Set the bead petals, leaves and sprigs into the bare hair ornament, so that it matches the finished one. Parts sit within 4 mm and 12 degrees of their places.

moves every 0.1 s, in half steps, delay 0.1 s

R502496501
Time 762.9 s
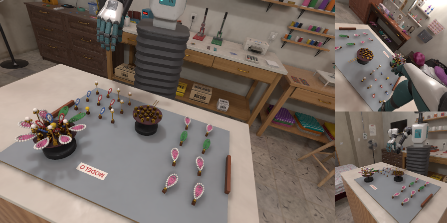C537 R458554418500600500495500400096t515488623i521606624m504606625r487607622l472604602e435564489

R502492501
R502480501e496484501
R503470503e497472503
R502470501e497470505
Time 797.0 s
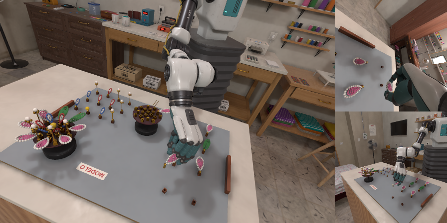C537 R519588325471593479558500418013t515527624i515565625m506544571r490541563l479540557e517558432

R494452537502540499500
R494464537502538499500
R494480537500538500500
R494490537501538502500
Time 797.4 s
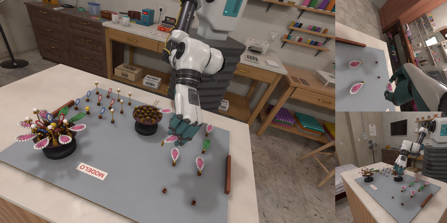C537 R518580331467594488536500407013t515527624i515565625m506544571r490541563l479540557e518560434

R492496538501538502500
R492496538500538500500
R492496538502540499500
R492496538502540499500
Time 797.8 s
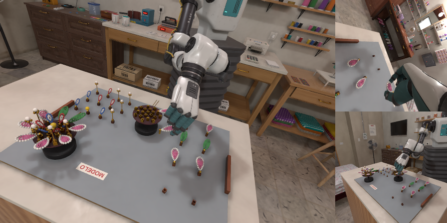C537 R516579339465594497509500400013t515527624i515565625m506544571r490541563l479540557e521563438

R494498537500538500500
R492498538500538500500
R492496538500538500500
R492496538500538500500
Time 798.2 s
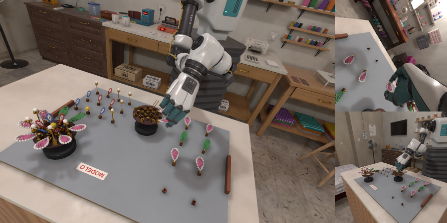C537 R513580348466594508477500403013t515527624i515565625m506544571r490541563l479540557e525565440

R492498538502538501500
R492500538502538501500
R492508538500538500500
R491518536500536500500
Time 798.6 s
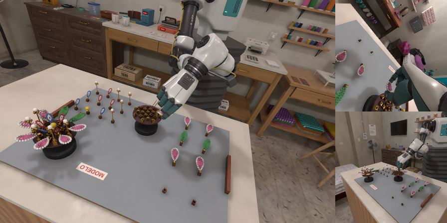C537 R512580355470594517451501413013t515527624i515565625m506544571r490541563l479540557e527566441

R491524529500530500500
R494524522500524500500
R498516515500514500500
R502506508
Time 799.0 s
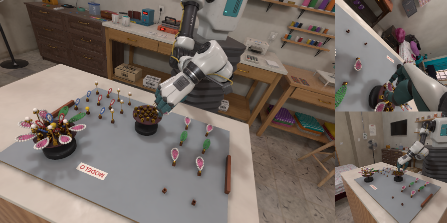C537 R510585361474594523435501424013t515527624i515565625m506544571r490541563l479540557e527567443

hold
hold
R501498502
hold
hold
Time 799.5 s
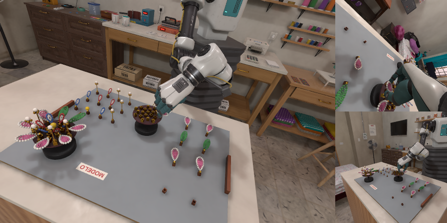C537 R510586361474594523434501425013t515527624i515565625m506544571r490541563l479540557e527567443

hold
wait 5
R501496502502500499500
R500498500
R502500499
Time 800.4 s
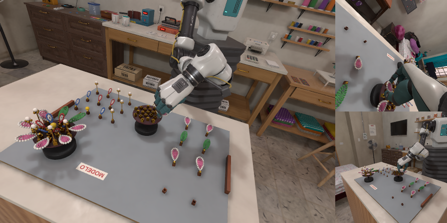C537 R510586361475594524434501425013t515527624i515565625m506544571r490541563l479540557e527567443

R502502499
R502502501500500500500
R502504501
R503504503
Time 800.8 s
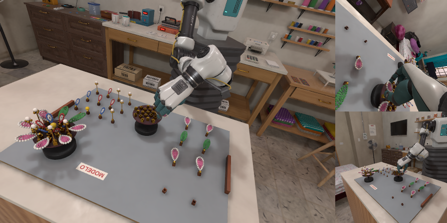C537 R510588361475594524434502425013t515527624i515565625m506544571r490541563l479540557e528567443

R503504503
R501500502
R500500500
hold
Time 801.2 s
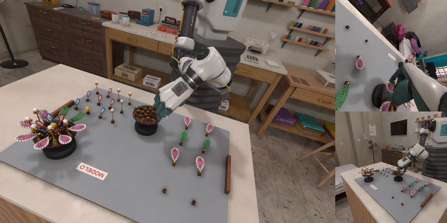C537 R510589361475594524434502425013t515527624i515565625m506544571r490541563l479540557e528567443

R503498503
R501498504
R501498502
R499498502
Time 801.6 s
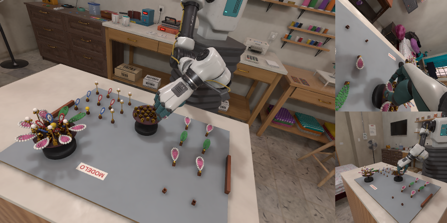C537 R510589361475594524434502425013t515527624i515565625m506544571r490541563l479540557e528567443

R501498502
hold
R503498503
hold
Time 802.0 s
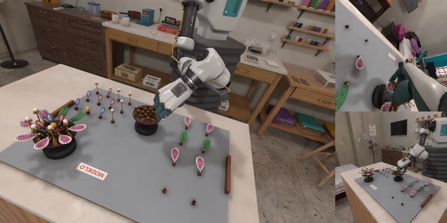C537 R510590361475594524434502425013t515527624i515565625m506544571r490541563l479540557e528567443

hold
hold
R501498502502500499500
hold
R501500502
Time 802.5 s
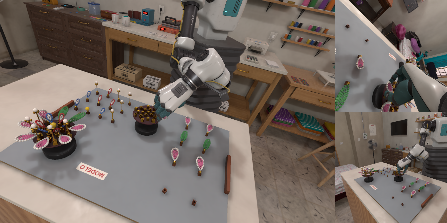C537 R510590361475594525434502425013t515527624i515565625m506544571r490541563l479540557e528567443

R501502502
hold
R501500504
hold
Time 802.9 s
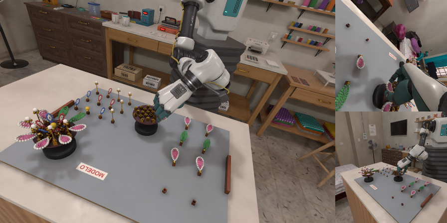C537 R510591361475594525434503425013t515527624i515565625m506544571r490541563l479540557e527567443

hold
hold
Rt500502500i500498500
Rt501500500i500499500
Rt500498500i500502500
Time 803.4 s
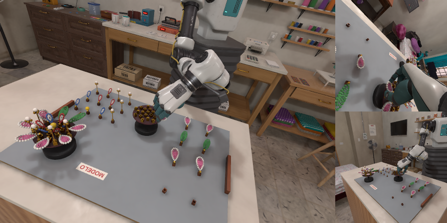C537 R510591361475594525434503425013t515526624i515565626m506544571r490541563l479540557e527567443

Rt500496500i500504500
Rt500496500i500504500
Rt500498500i500504500
Ri500503500m500500502r500500501l500499501
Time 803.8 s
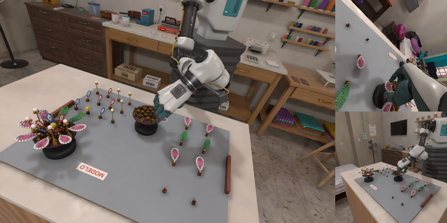C537 R510591361475594525434503425019t515523625i515568626m506544571r490541563l479540557e527567443

Rr500500502l500500502
R502496501l500500502
R504492499498502501500m500500502l500500502
R509486495495506497500r500500501
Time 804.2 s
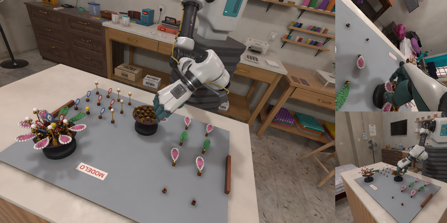C537 R510591361475594525434502425020t515522624i515571626m506544573r490541565l479540559e528567443

R516478491492514492500
R525472485489520489500t500499500i500501500
R530468479484526488500
R533474476482528486500
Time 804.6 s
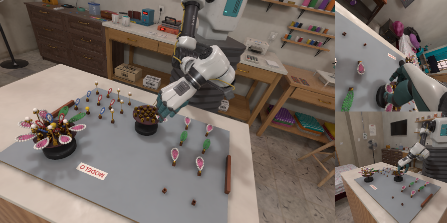C537 R514587358483596521426502432021t515522624i515572626m507544574r490540566l479539560e530566440

R533484476480530487500
R535490478480530487500
R535494478478528489500
R535496478479528491500
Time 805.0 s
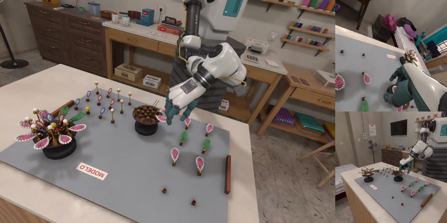C537 R521584352496599509414501449021t515522624i515572626m507544574r490540566l479539560e535563436

R535496478477528492500
R536496480477530492500
R536496480478528494500
R537502477478528494500
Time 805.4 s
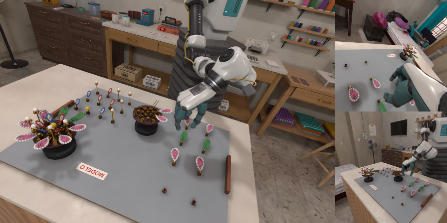C537 R529584346502600493405500469021t515522624i515572626m507544574r490540566l479539560e541561434

R538512479476528496500
R538526479475528499500
R538542479477528498500
R538554479477528498500
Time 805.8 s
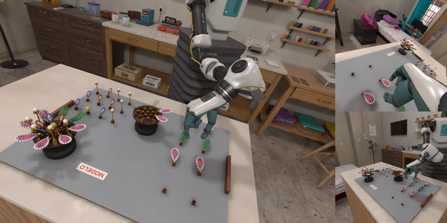C537 R536589341501597477401498488021t515522624i515572626m507544574r490540566l479539560e548559433

R538560479475528501500
R533558483480524501500
R525546487484520500500
R517530493488512501500
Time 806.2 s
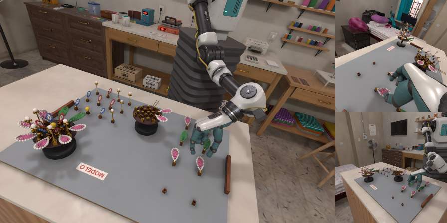C537 R544602335494592462400498509021t515522624i515572626m507544574r490540566l479539560e555553430

R510516497494506502500
R504504499
R501498502
hold
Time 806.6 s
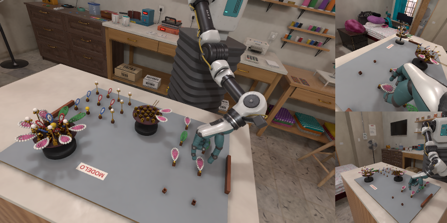C537 R545605334493591460401497512021t515522624i515572626m507544574r490540566l479539560e556552428

hold
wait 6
R501498502498502501500
R501502502
R501504502
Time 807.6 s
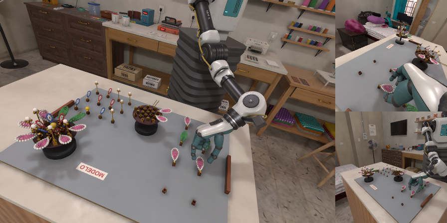C537 R544605334492591459401497512021t515522624i515572626m507544574r490540566l479539560e556552428

R501504502
R501506502
R501508502
R501506502
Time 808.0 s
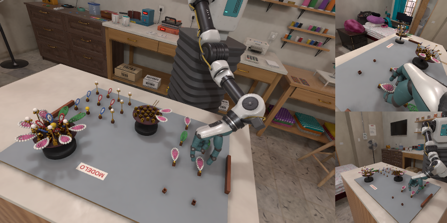C537 R544607334492591459401497512021t515522624i515572626m507544574r490540566l479539560e557551428

R501504504
R501502504
hold
hold
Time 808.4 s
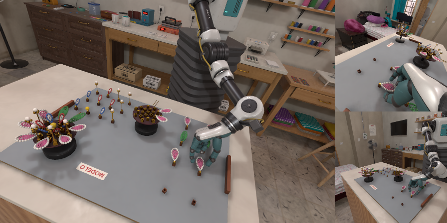C537 R544609334492591459401497512021t515522624i515572626m507544574r490540566l479539560e557551428

Rt500506500i500494500
hold
Ri500494500
Rt500505500i500494500
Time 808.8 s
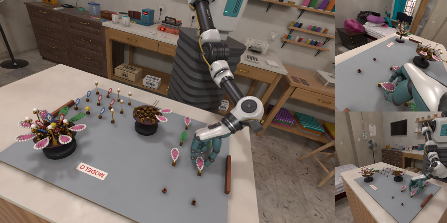C537 R544609334492591459401497512015t515526625i515568626m507544574r490540566l479539560e557551427

Rt500502499i500496499
Rt500503499m500500498r500500498l500500498
Rm500500497
Rr500500497l500500498
Rm500500498l500500498
